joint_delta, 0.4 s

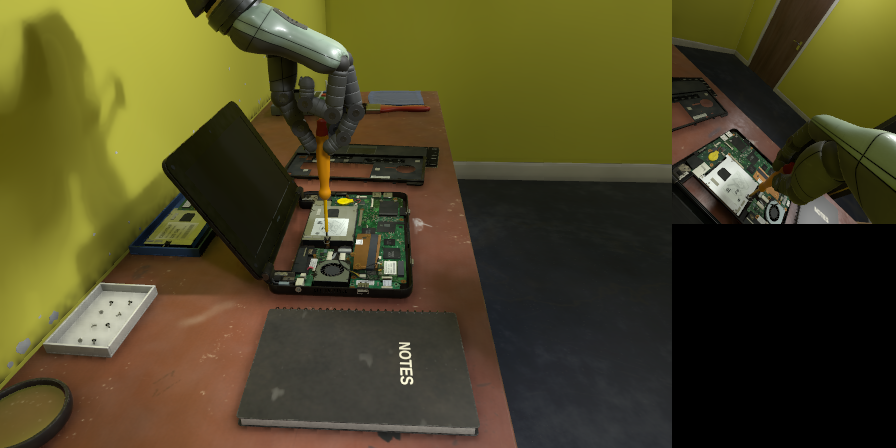R joints -76 47 23 -15 -108 156, 273 480 164, 0 -7 -100, 17 -98 7, 4, tips 20 45 148, 30 66 150, 7 69 150, -14 52 67. Torso joints 818. Camera -289 379 359, 86 13 -49, 13 -99 -4

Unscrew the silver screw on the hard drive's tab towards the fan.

R500497506500497499496t499510497i499495498m500492496r500500500
